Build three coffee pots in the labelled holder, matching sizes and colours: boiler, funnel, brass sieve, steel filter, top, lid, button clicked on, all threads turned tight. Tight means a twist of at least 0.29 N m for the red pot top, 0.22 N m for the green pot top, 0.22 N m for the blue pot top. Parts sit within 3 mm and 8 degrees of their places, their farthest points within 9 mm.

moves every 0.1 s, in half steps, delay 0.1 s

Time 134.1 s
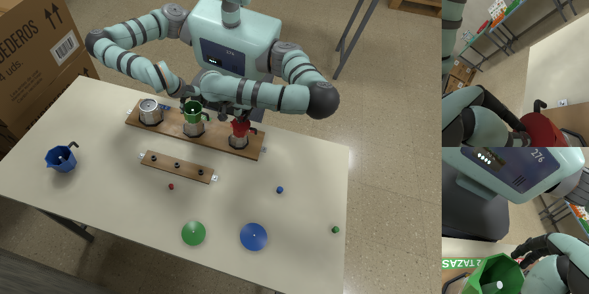C556 R481669406500600499589500545068t507498605i521579605m501578605e406634438 L524671392503600500407503465000t512468605i513452606m505463561e568617368

R454458484500468500500m502507500 Lt500501500i500499500
R432472477501454502500i498502499m501505500 L502498504t500502500i500498500
R413484467501440502500t502499500 L501484502t501502500i500497500
R399496460499428503500 L497458499500504500500t500503500i499497500
R392504461499424503500 L488450492500514500500t500504500i499496500
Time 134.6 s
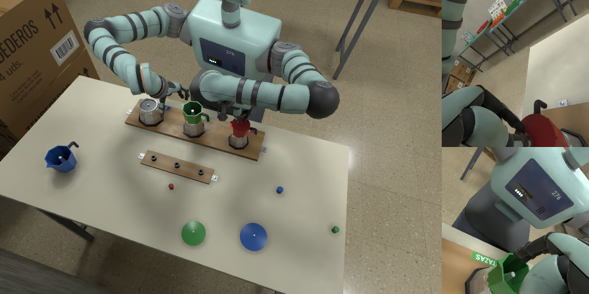C556 R463661398500600500563500578081t512490603i518585606m503588605e409624438 L524669392503600500406503465001t512470605i513450606m505463561e568617368

R389508462501424502500 L475460482501530502500t500508499i499493499m500500501
R388514460499422503500m501500500 L456480468501550502500t501509499i500492499
R387518459499422503500 L439498454501570502500
R385520459499422503500 L426516442501586502500
R385522459497422503500 L419528436501594502500t500501500i500499500
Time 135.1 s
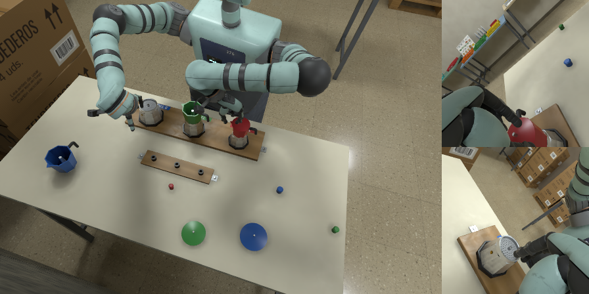C556 R433666387502600500496500600081t513490603i518585606m504589605e422610434 L512663382502600501400502510015t513480604i513442605m505463562e558603374

R385526459498422505500 L416538433499598503500
R385526459500420504500 L415546432499600503500
R387528459500420504500 L415552432499600503500
R387528459497422503500 L415554432500602504500e489552474
R388528460497422503500 L416554433500602504500
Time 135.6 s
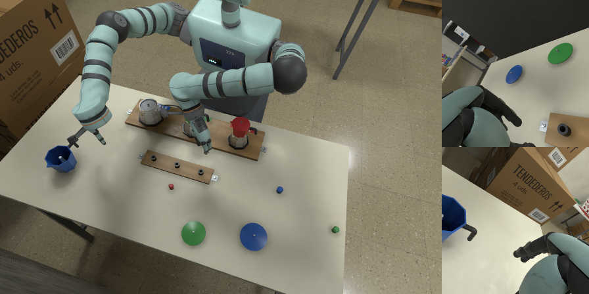C556 R402673375501600501430501571081t513490603i518585606m504589605e424613431 L489676363502600501448501585015t513480604i513441605m505463562e545604376

R390526460499422503500 L416554433500600504500
R398522463499428503500 L422552439500592504500
R413520469497438503500 L437548448500578504500
R433516476497452503500 L453540461500560504500
R457512486499468503500 L469530474500540504500
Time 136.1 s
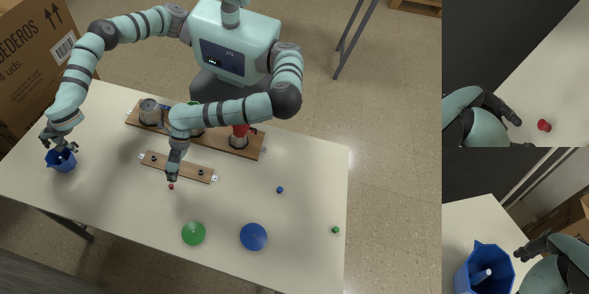C556 R375680365501600501401501515081t513490603i518585606m504589605e413622434 L468690347502600500528499596015t513480604i513441605m505463562e545619368

R478508494498482501500 L484520487500520504500
L495508498500508504500
hold
R502496504
hold
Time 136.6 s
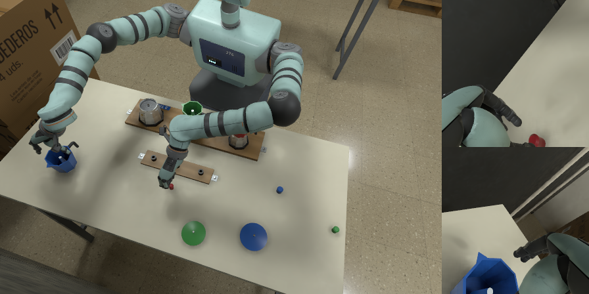C556 R370682363500600500400500504081t513490603i518585606m504589605e411625435 L465694344500600500541500591015t513480604i513441605m505463562e546625367

hold
hold
R505496502 L502498499
hold
L503496501
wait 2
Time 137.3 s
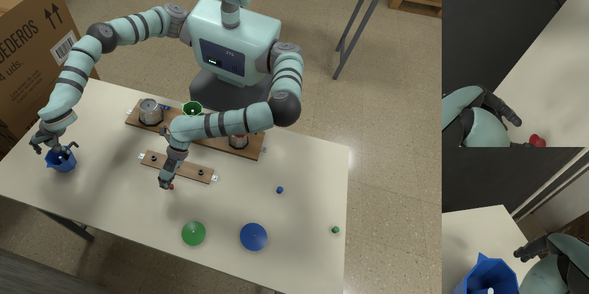C556 R370682363500600500400500504081t513490603i518585606m504589605e411625435 L465694344500600500541500591015t513480604i513441605m505463562e546625367

R505506502501500502500 L504508500
R507518501 L506518500
R505526502 L504526500
R504526505t500507501i500500499m500498500 L503528501t500497500i500503500
R504520505t500512501i500494500m500492500 L503520501t500495500i500505500
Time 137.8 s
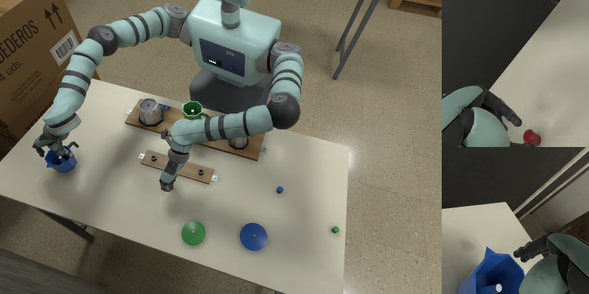C556 R371687362500600500400500504081t513490603i518585606m504589605e411627434 L465699343500600500541500591015t513480604i513441605m505463562e546627366

R503510503t500509502i500491500m500488500 L503510503t500495500
R502504504t500502501i500503499m500488500 L502504504t500496500i500505500
Rt500510502i500498501m500499500 Lt500496500i500505500
Rt501529501i499488502m500496500 Lt500496500i500505500
R503496503t502544497i499475502m500491500 Lt500498500
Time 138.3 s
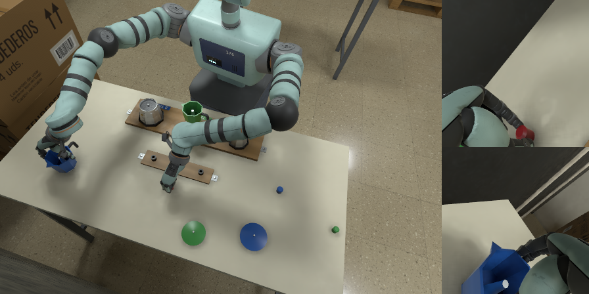C556 R371689362500600500400500504077t513494604i518584606m504582605e411629434 L465702343500600500541500591006t513474605i513448606m505463562e545629366

R505482507t503547494i499470501m500485500 Lt500500499i500501499
R508464510t502544494 L503494501m500500499
R524448520500504500500i499469501m500483499 L504478505500498500500
R542442537500508500500 L508460510500492500500t500499500
R562442554500510500500t502543494 L521448519500478500500
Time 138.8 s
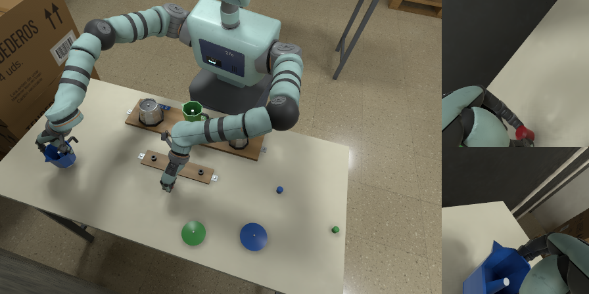C556 R374682365500600500400500506073t513498605i518584605m504583605e410623437 L466699344500600500540500592006t513475604i513449605m505463561e546628366

R579444569500512500500 L537442530500462500500
R590448579500516500500 L554438545500440500500
R595450582502516499500 L570438557502420499500
R598454583502516499500e506452534 L580438566501408497500
R598460583501518497500 L584438571501402497500
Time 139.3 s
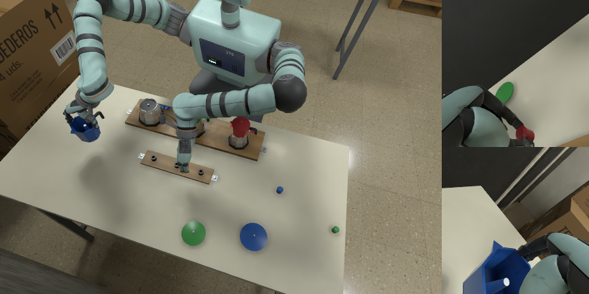C556 R397668384499600499402499518073t512498605i517584605m504583605e408604450 L479684355499600500488500599006t513475604i513449605m505463561e547614370

R598466583503518497500 L585440573501400497500
R598474583504518498500 L587444572501400497500
R597484581502516499500 L589450571501400497500e522482506
R596494579502516499500 L587456572501400497500e534498494
R584502571504514498500 L587464572504400498500
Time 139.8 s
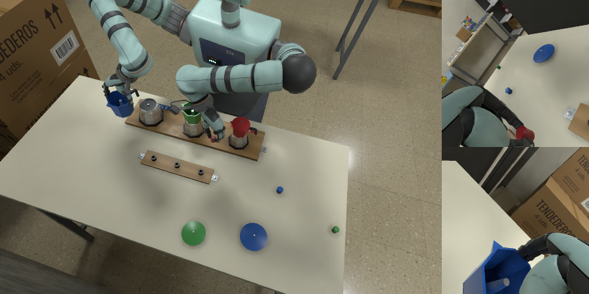C556 R423663406499600499406499533073t512498605i517584605m504583605e411593459 L502669374499600499413499549006t513475604i513449605m505463561e550603375

R570508557503512497500 L584474571504402498500
R549510540501510497500 L574488562503414497500t500498500
R530510524 L560498549503430497500
R514506512 L542504537501450497500
R504500505 L525506524501470497500i500501500
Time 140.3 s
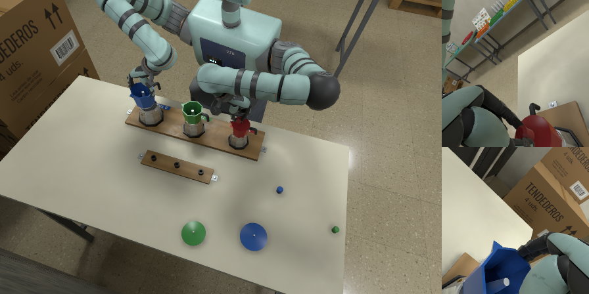C556 R437665418500600499409500541073t512498605i517584605m504583605e412593457 L522665390499600499403499474006t513474605i513448605m505463561e566611370

L512502512502486499500
hold
L502498504502498499500
R501496502
hold
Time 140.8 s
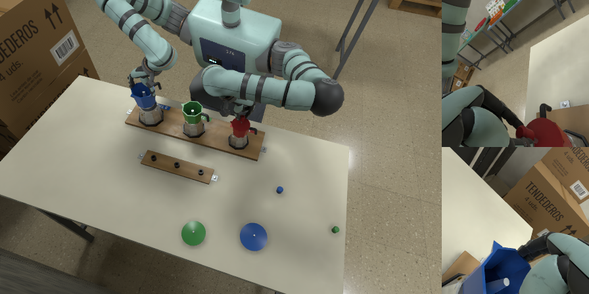C556 R437666418500600500409500541073t512498605i517584605m504583605e412593457 L524666392500600500407500464006t513474605i513448605m505463561e570615368

R503496501 L500500504
R504496500503500501500 L500504504
R507498501 L500506504
R507500501 L502506504
R504502500 L501508502
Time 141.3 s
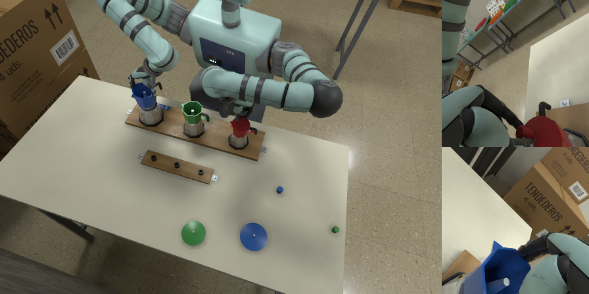C556 R438666418499600501409499541073t512498605i517584605m504583605e413593455 L524668392500600500407500464006t513474605i513448605m505463561e570617368

R503504501502500499500 L499510503t500499500i500501500
R501506502 L500508504t500499500
R501506502 L501504502t500501500i500499500
L501500502t500502500i500498500
R502500504500504500500 L501496502t500503500i500497500
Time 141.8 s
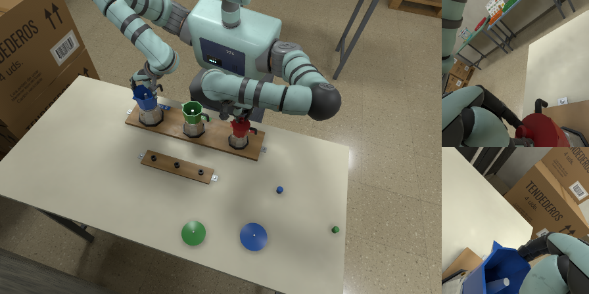C556 R438668417500600502409499541073t512498605i517584605m504583605e413594454 L524670392500600500407500464007t513475605i513448605m505463561e569618367

R502498504500516500500 L501488502t500503500i500497500
R501498502500534500500 L503480503i500497500m500500501
R498500501498564501500 L506478504
R498500501498592501500t502542494 L511480506
R499500503500606500500 L516488508
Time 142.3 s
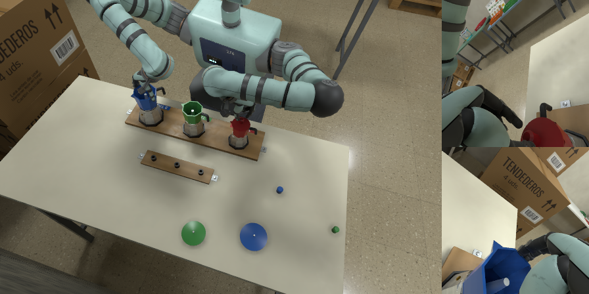C556 R438668417500600501430499571073t512499605i518584605m504583605e412597452 L525666393500600500407500464012t512478605i513444605m505463562e570616368

R499500503499612498500 L516494508
R499500503499612498500t503539495i499472501m500484499 L512500508
R498500505500612500500t502536497i499474502m500485500 L507504506
R498500505500614500500t502534498i500476502m499486500 L504508505
R500498504500614500500t502531499i500478502m499488500 L503514503
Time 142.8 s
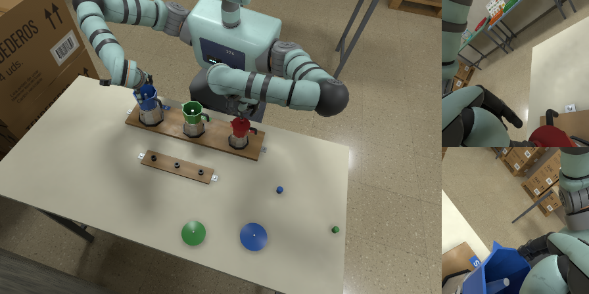C556 R438668418501600500527499596073t512498604i518584606m504583605e401610455 L528666394500600500407500464012t513478605i513444605m505463562e573616369

R500498504499614498500t502529499i499479502 L503520501
R502500504497614499500m500489500 L503524501
R503500501498614501500t503529500e467514592 L504528500t499499500
R503500501500614500500t503527500i500481502 L504530498t498499500
R503500501499614498500t503526500 Lt497499500
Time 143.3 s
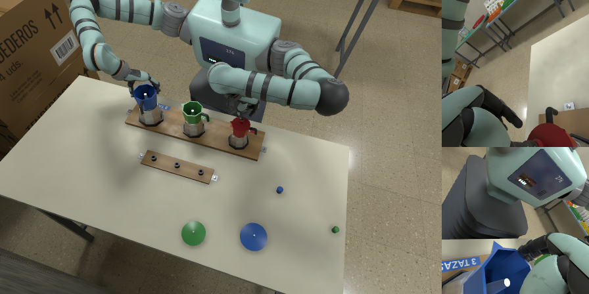C556 R437668419500600499598500521073t511498604i517584605m503583605e389619475 L527667394498600499407497464013t515479604i513444605m505463562e574617369

R504500498498614501500m500490500 L506526498
R504500500498610501500 L506506498t497499501
R504500500498602501500t502519501i499486502m500492500 L503484497504504494500t497499501
R503498503498576501500t501506501i500495501m500497500 L496464486502510495500t498499501
R502496506497548499500t499500500i500501500m500501500 L487454473501516497500t500498501i500503500
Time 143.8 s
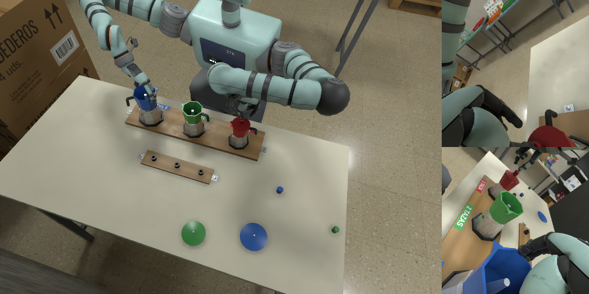C556 R438668418499600499567500426074t512497604i518584605m504583605e387618499 L527663392499600500405499468012t511478604i513444605m505463562e573613370

R502496504t499499500i500502500m500502500 L475468452499528498500t501499500i500502500e473434529
R502492504t500499500i500502500m500502500 L467486431500540500500t502498500i500502500e464432533
R501484502501486502500t501498500i500501500m500502500e501490493 L462502414498550501500t501497499e458452524
R501478502501468502500t501494499i500501499m500505500 L458514405498556501500i500501500e453476511
R502476499500442500500t501495499m500504500 L456524401498558501500t500498500i500501500e452496500
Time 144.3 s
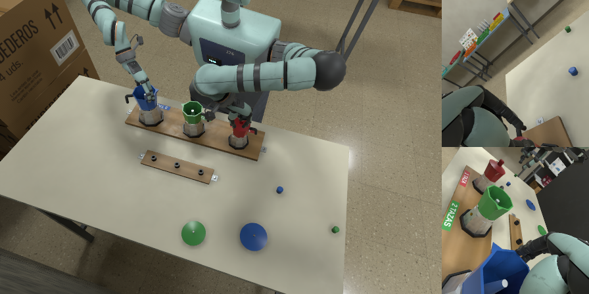C556 R438666419499600498565499424080t511494604i518588605m504587605e388617500 L519660375500600501400500500008t513475604i513446605m505463562e567601376

R500480500500418500500 L454534400496558502500i500502500
R500488500500402500500t501499500i500503499m499500500 L454540400496558502500m500500499
R501494497500390500500i500503499m500499500 L456546399498560501500i500501500m500500501
R501498497500386500500 L456548399499560503500
R502498499500386500500e518496399 L456550399497558503500m500500501
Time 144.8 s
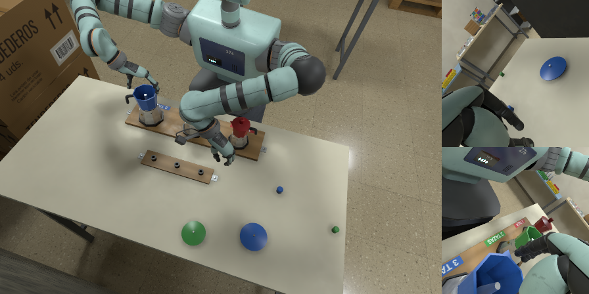C556 R437663418501600499599499512081t512490603i518587605m503589605e388618481 L505673345501600502418500557006t513474605i513448605m505463562e554605373

R502498499501386502500 L454552402497558503500
R504498498499386503500t500502501i500499500m500498500 L454550402497558503500
R504498498499388503500i500499500 L454548402497558503500
R502498499499390503500i500501500e549462432 L456546406497558503500
R503498501501410502500i500503499 L463542418497550503500
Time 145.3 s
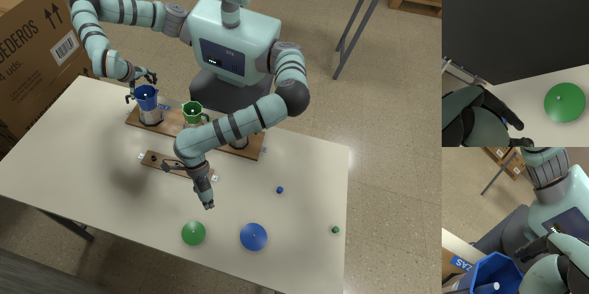C556 R437663418503600500547499588081t513491604i518584606m504587605e395615462 L493685320501600501454499589006t513474605i513448605m505463563e549617368

R503498501502436504500 L469536433497540503500
R501498502499466503500 L476530454497528503500
L485522474499518503500
L494512490499510503500
L499502498
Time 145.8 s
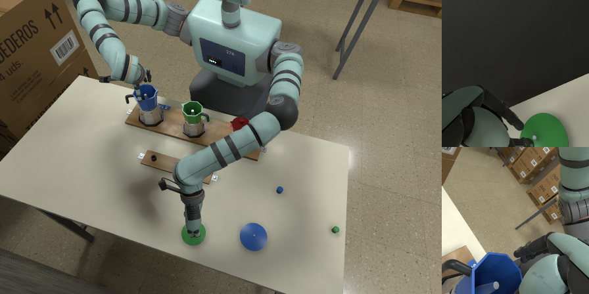C556 R438663418502600501509499600081t513492604i518585606m504587605e402608455 L486693306500600501481499598006t513474605i513448605m505463563e545629366

hold
hold
R502506506501504502500t500499500i500503499m500502500 L503506503
R503514507499506503500 L503514503
R502518506499506503500i500503499 L503522501499500498500
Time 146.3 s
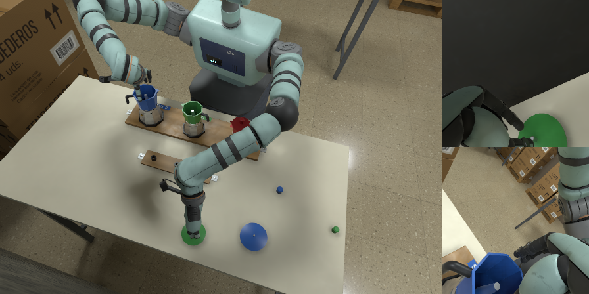C556 R438664418501600501511499599081t513491604i518586605m504588605e402608455 L487695305500600500481500598006t513474605i513448605m505463563e546630366

R502520504t500503501i500499500m500496500 L503522501
R502516504t500509501i500493500m500490500 L502516504
R502508504t500510501i500489500m500488500 L502508504t500497500i500503500
Rt500499500i500502499m500488500 Lt500495500i500505500
R501500502500504500500t500517503i500496502m500498501 L502500504t500495500i500505500
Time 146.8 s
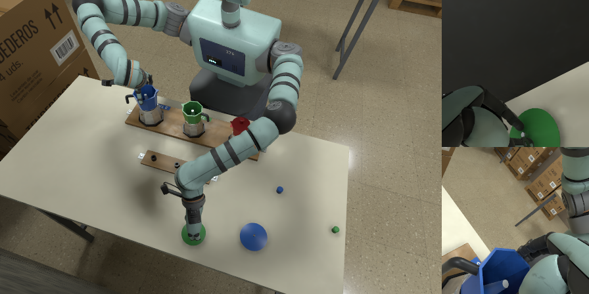C556 R438669419500600501513499599075t513493604i517581605m504581605e400611455 L487699305500600500481500598005t513473605i513449606m505463563e545633365

R503500501500516500500t501535502i500486503m500494500 Lt500494500i501507500
R503500501500534500500t503550498i499473502m500490500 Lt500494499i501507499
R503502501500564500500t503546497m500487499 Lt500493500i501508499
R503502503500590500500t503546496i499473501m500486499 Lt500495499i501506498
R502502504499606498500t503545496m500485499e460532560 Lt501496499m500500499
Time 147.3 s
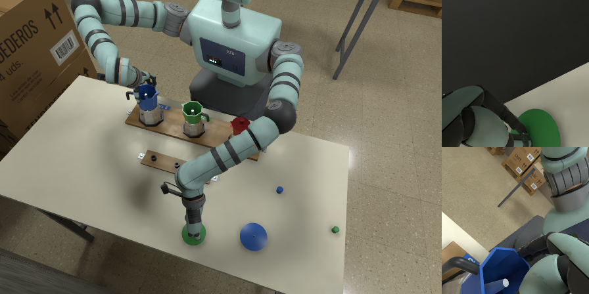C556 R438668418500600500547500588074t512496605i518583606m504581605e397615458 L487699305500600500481500598000t512470606i513454606m505463563e545633365

R503502501499612498500
R504502500501614497500i499473501 L503500501m500500498
R504502500501614497500 L501496502
R504502500500614500500 L502480506
R504502500500612500500 L502462510
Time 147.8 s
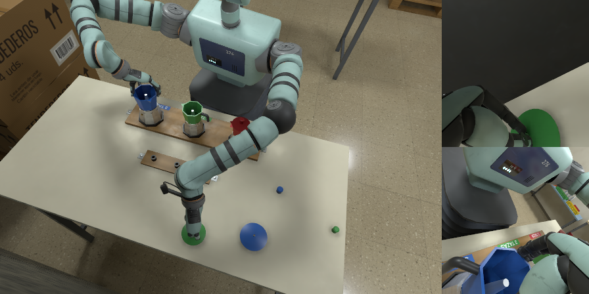C556 R438669418499600500600501502074t512496605i518582606m504581605e387621479 L487699305501600500481500598000t513469605i514454606m505463561e545633365

R504502500499610498500 L502450525500502500500
R504502500497602499500t502534500i499480502m500489500 L502444545501506502500
R504500500497576499500t501511501i500493501m500496500e507486536 L498442568501508502500
R504500498499548498500t500499500i500501500m500501500 L498442588500510500500e530452509
R504498498500522500500i500501500 L497442601500510500500
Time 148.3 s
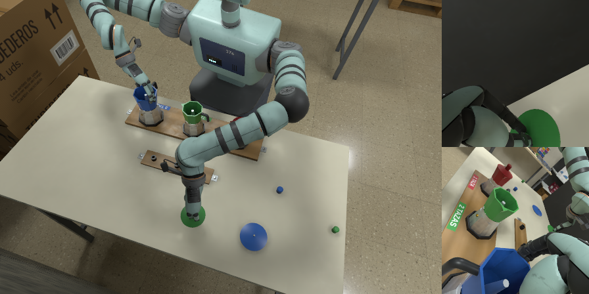C556 R438669418500600500566500425075t512494604i517583606m504581605e387619498 L486685318500600499486501599000t513469605i514454606m505463561e550622367

R503494501500504500500t501499500i500502500m500502500 L496444608502512499500
R503486503500486500500t501500500i500501499m500503500 L496446610502512499500
R503478503500468500500t501499500i500501500m500504500 L496444610502512499500
R503476501500442500500 L497448612502512499500
R501480502500418500500 L497452612502512499500
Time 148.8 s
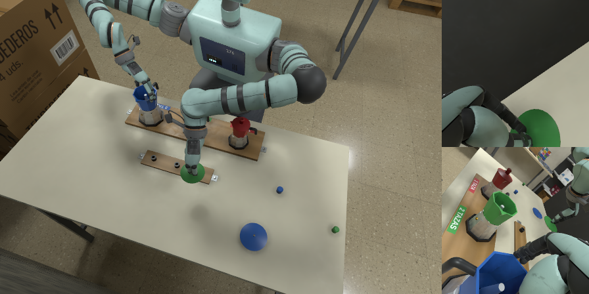C556 R439666418500600500575500433081t512491604i518584606m504585605e387617498 L485670347500600499498501600000t513469605i514454606m505463561e557607371

R501486502500402500500i500503499m500503500 L494458611502512499500
R501494502500394500500i500503499 L494464609502512499500
R503498501498390501500 L496474610504512498500
R503498503499390503500i500503499e520496407 L497482612504512498500
R502498504501390502500 L495490613502512499500
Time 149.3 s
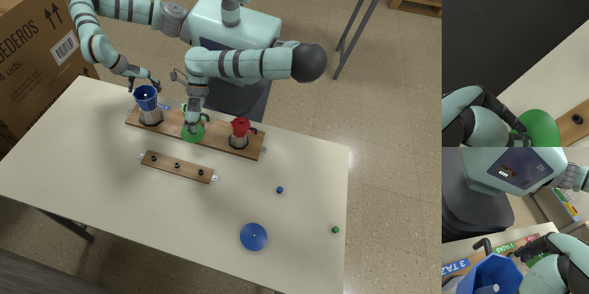C556 R438664418501600500597499523081t512491604i518586605m504589605e387620479 L483661377500600499509501600000t513469605i514454606m505463561e555597378

R501498502501390502500t501499500 L496498608502512499500
R500496500499390503500 L496502595503510501500
R501498502499390503500e551458431 L498506579503508501500
R501498502499390503500 L498506557502506499500
R500496500499390503500t500502501i500499501m500498500 L499506535502504499500
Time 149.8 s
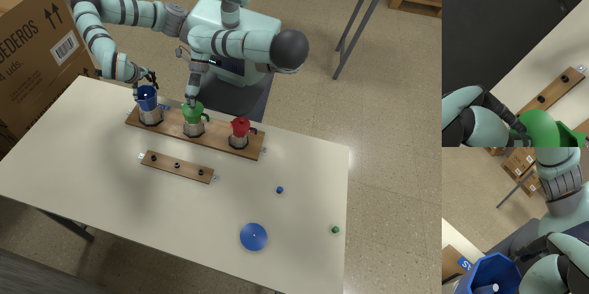C556 R438664419501600500529499596081t513490603i518588605m504589605e397614458 L482662401500600500518500598000t513469605i514454606m505463561e544593384

R498498501499388503500t500507502i500496501 L501504517
R499498498499392503500t500502500i500499500
R500496500499412503500i500501500
R501496502499438503500
R501498502501468502500
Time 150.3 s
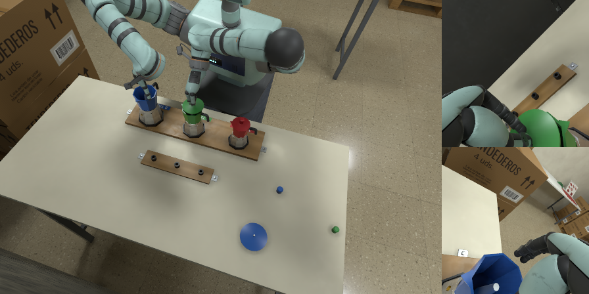C556 R438664418500600500441500580081t513493604i518587605m504587605e409600453 L482663405500600500520500598000t513469605i514454606m505463561e541593385

R500498500500490500500
R500498500
hold
Rt500499500i500501500m500501500
R502504504500504500500t500498500m500502500 L501500502499500503500
